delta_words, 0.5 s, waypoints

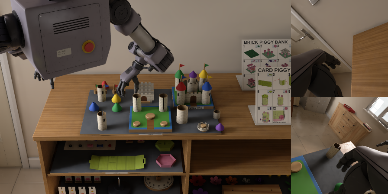R -93 1094 1851, 1 100 0, -90 1 -44, 57, tips 15 11 124, 24 82 125, 5 82 125, -11 40 66, -27 38 60. L -525 1067 1919, 0 100 0, 51 0 -86, 96, tips 15 12 123, 26 -105 124, 5 -106 125, -16 -106 122, -40 -102 103. Base. Camera 1251, 0 52 86, 100 1 0

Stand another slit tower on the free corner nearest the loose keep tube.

R left 136 down 33 near 105 cw 21 tipleft 1 open 1t500500500i500500500m500500500r500500500l500500500 L right 0 tipaway 0 B500500500
